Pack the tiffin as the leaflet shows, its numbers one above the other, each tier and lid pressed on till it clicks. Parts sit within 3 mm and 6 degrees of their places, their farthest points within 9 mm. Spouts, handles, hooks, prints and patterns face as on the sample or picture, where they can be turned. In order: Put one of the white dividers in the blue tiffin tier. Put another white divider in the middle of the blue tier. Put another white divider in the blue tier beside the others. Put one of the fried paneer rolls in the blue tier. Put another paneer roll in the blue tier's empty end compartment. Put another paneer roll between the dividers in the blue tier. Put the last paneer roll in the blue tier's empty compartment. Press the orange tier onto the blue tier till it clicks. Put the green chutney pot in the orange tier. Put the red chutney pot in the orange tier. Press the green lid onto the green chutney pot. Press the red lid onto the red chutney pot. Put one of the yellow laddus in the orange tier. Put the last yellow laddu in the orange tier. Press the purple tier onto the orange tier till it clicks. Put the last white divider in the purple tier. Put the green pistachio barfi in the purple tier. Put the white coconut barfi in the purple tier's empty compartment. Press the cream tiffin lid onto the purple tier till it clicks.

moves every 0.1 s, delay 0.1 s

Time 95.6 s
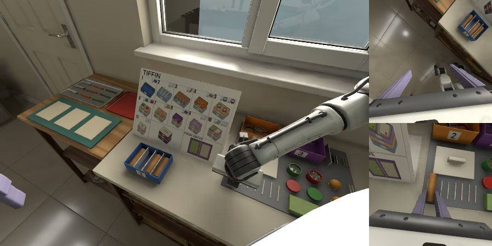C544 R546640323517593534589500455025e600543313 L415572271500600500592500539128e385491204 E476544

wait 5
R500496500
R499491499
R492486497499500501500
R483482494498500501500
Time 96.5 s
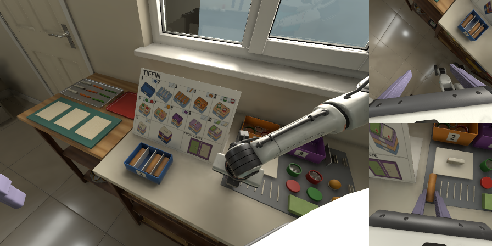C544 R546637322517593533589500455025e601542313 L415572271500600500592500539128e385491204 E476544

R477479492497500501500
R474479491496500502500
R473480492496500502500e480489511
R472482493497500502500
